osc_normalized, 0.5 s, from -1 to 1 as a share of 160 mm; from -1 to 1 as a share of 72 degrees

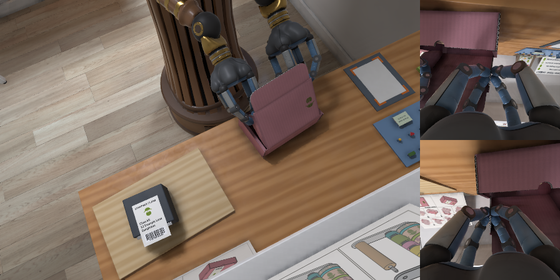R 585 -77 912, 90 6 -44, 29 67 68, 3, tips 0 -11 179, 12 1 179, 1 12 179, -12 0 178. L 555 113 920, 90 0 -44, -34 65 -68, 8, tips 0 16 174, 12 1 173, 1 -11 174, -13 1 174. Base. Camera 837 -270 1601, -33 8 -94, 42 91 -7

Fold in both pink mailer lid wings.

[-0.002, 0.002, 0.002, 0.000, 0.000, 0.000, 1.00, 0.000, 0.000, 0.000, -0.005, 0.038, -0.008, 0.016, -0.002, -0.002, 0.016, -0.017, -0.016, -0.118, 0.373, 0.131, 0.035, 0.180, -0.063, 0.85, 0.000, 0.060, 0.043, 0.118, -0.002, 0.065, 0.007, -0.121, 0.063, -0.110, -0.002, 0.058, 0.000, 0.000, 0.000]
